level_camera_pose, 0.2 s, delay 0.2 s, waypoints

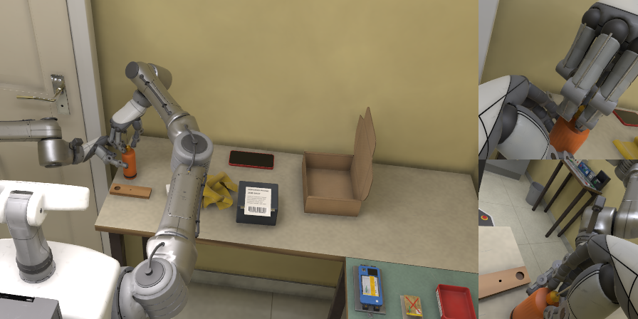R -276 1117 1343, -1 100 1, -84 -1 -54, 20, tips 16 32 134, 26 69 136, 7 69 135, -11 44 71. L -284 1171 1341, 86 50 -7, -9 1 -100, 34, tips 15 -26 134, 26 -76 135, 6 -75 135, -11 -47 60. Base. Camera 1241, 4 65 76, 100 -6 0
R431779586499600501416499446020t500500500i500500500m500500500r500500500 L429793585586550493491501400034t500500500i500500500m500500500r500500500 B500500500

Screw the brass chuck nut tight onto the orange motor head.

R431779586500600499420499440021i501500499r500500499 L429795585586550493491500400019t505458482i496523493m499521492
